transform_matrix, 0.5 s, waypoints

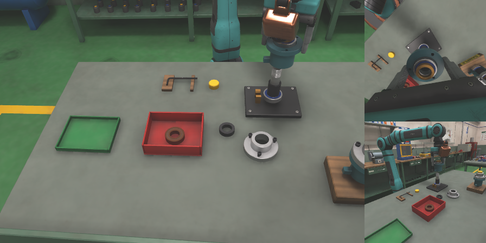R 476 156 203, 1 1 -100, 32 95 1, 85. Camera 1178 55 662, -67 -16 -73, -16 98 -7
matrix: -0.948 0.318 0.006 0.476 0.318 0.948 0.005 0.156 -0.004 0.007 -1.000 0.203; gripper: 0.085

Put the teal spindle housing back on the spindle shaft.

matrix: -0.948 0.318 0.003 0.475 0.318 0.948 -0.003 0.150 -0.003 -0.002 -1.000 0.134; gripper: 0.075
